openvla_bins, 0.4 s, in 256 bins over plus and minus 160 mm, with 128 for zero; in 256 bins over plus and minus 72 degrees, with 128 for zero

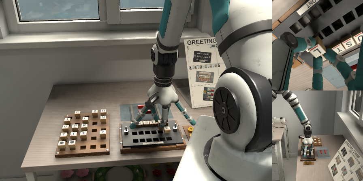R 90 108 930, 1 88 48, -9 -47 88, 23, tips 0 -20 146, 106 -34 135, 11 16 147, -11 16 147, -106 -33 136. Base. Camera 1350, -1 -88 -48

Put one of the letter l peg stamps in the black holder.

128 131 129 128 128 128 30 128 128 128 128 128 128 128 128 128 128 128 128 128 128 128 128 128 128
